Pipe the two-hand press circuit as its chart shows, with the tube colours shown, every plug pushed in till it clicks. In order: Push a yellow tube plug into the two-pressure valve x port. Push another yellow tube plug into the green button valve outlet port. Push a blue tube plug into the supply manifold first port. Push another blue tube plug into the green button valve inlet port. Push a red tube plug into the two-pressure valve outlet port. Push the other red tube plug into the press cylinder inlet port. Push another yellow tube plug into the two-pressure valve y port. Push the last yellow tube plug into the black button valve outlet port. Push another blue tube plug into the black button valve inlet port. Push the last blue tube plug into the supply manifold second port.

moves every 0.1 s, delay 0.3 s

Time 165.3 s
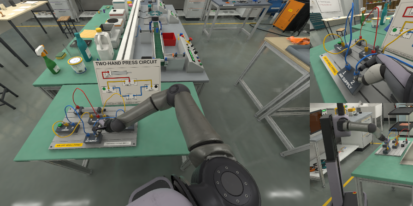C552 R416652314437567461460515591003t509525605i514544606m505538553r492537547e518584319

R501513497
R501513496
hold
R502510495
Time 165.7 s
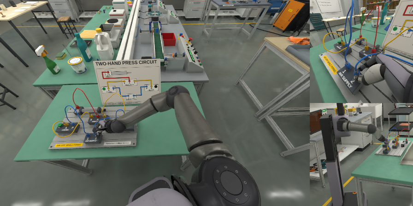C552 R416654314436567461460514591003t510526605i514545606m505538553r492537547e518586319

hold
hold
hold
R500505497t505530487i505471484m500500501r500499500
R500501499t503513495i501489495m500499504r500498503
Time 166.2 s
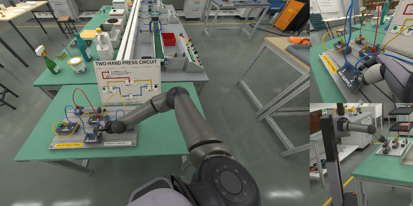C552 R416654313436566462461514591003t511526605i514545606m505538553r492537547e518587319

R500499499t502493499i498516500m500498507r500497506
R500499500t502485500i498521499m500500505r500499505
R502497501500500500500t502484500i499523498m500501504r500499505
R504496503i500513499m500501503r500500504
R507494504t500496500m500500503
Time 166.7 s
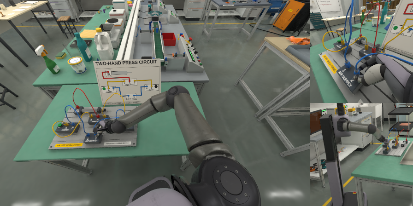C552 R417654313437567461461515591013t512521604i513556606m505536559r492534552e518586319

R510494504m500499502r500500501
R513494500500500501500t500501500i500499500
R517496493501500502500
R523499482501500504500i500498500
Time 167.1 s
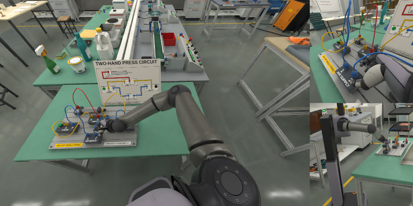C552 R419653314436567461460515591030t513510604i513569605m505537562r492534556e520584319

R528502472502500506500e536526497
R532505460502500508500e541535493
R533505451503500511500e542541488
R531502444504500512500e536541484
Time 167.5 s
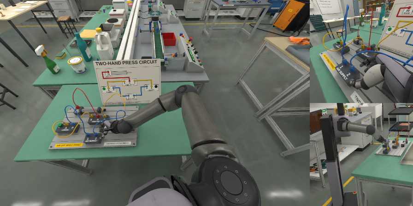C552 R426652310434565462460512591028t513511604i513568605m505536562r492534556e529588319

R525498441504500512500e527539482
R514491443503500509500
R502485450501500504500
R489480463498500496500
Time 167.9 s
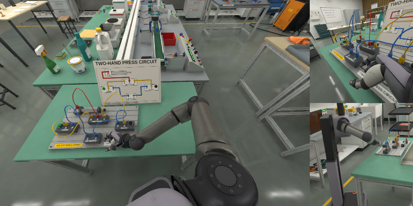C552 R436653292426558465459503591028t513511604i513567605m505536562r492534556e541601315

R483480476496500488500
R485484485495500484500
R492489489495499484500
R497494493497499489500
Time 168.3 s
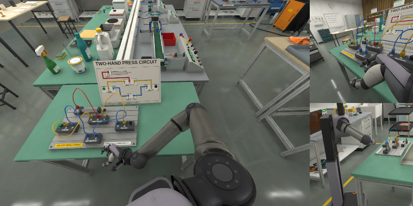C552 R435647279427558465460505591028t513511604i513567605m505536562r492534556e535604315

hold
hold
hold
hold
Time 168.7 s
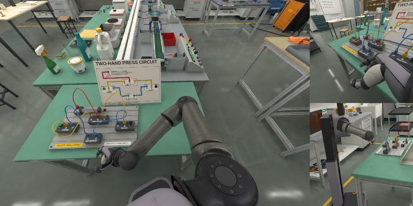C552 R433645276436567461460514591028t513511604i513567605m505536562r492534556e528598317

hold
hold
hold
hold
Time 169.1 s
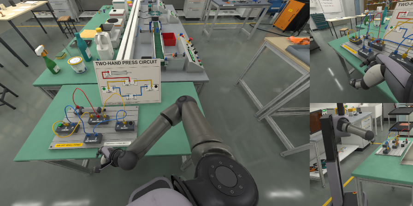C552 R433645276436567461460515591028t513511604i513567605m505536562r492534556e528598317

hold
hold
hold
hold
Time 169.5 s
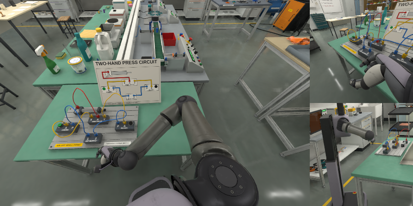C552 R433645276436567461460514591028t513511604i513567605m505536562r492534556e528598317

done
